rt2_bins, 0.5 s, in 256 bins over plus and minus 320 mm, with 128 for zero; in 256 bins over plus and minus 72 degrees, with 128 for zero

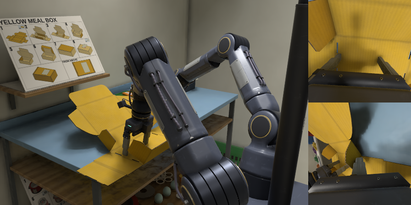R 565 -272 870, 17 69 -70, 1 -71 -70, 0. L 504 -79 836, 18 0 -98, 1 -100 0, 110. Base. Camera -161 714 1346, 56 -77 -31, -81 -59 1

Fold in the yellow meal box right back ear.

0 128 153 123 104 109 117 254 128 128 128 128 128 128 1 128 128 128
